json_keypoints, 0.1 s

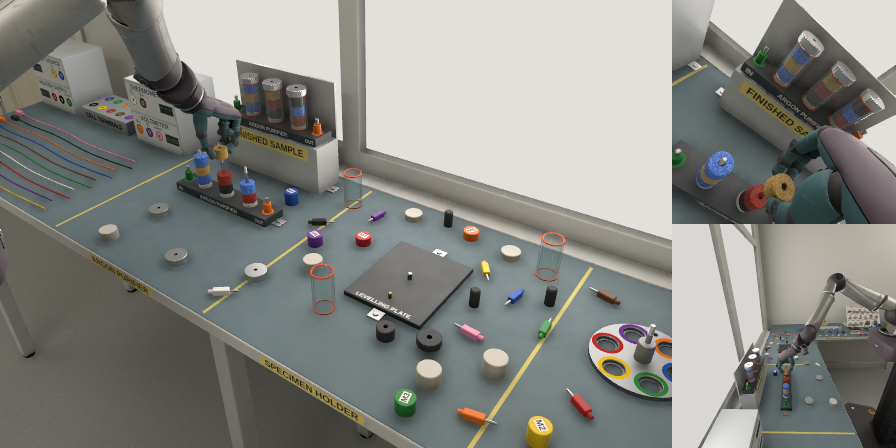R 602 224 128, 0 0 -100, 98 22 0, 22, tips 15 28 124, 24 64 125, 6 66 125, -10 43 56, -22 42 51. Base. Camera 103 -806 665, 51 66 -55, 78 -63 -4
{"arm": {"points": [602.1, 224.2, 248.1, 581.8, 219.3, 128.1, 623.0, 228.7, 128.2], "thumb": [15.3, 27.6, 124.1], "index": [24.1, 63.9, 125.2], "middle": [5.8, 65.7, 125.2], "ring": [-10.0, 43.4, 55.6], "little": [-22.0, 42.0, 50.8]}, "base": [0.0, 0.0, 0.000]}

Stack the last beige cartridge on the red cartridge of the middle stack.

{"arm": {"points": [602.4, 224.2, 241.2, 589.3, 221.0, 121.2, 616.0, 227.0, 121.2], "thumb": [16.4, 40.7, 120.9], "index": [23.0, 57.2, 123.3], "middle": [5.7, 58.9, 122.9], "ring": [-10.1, 43.7, 55.5], "little": [-21.6, 42.0, 50.7]}, "base": [-0.1, -0.2, 0.000]}
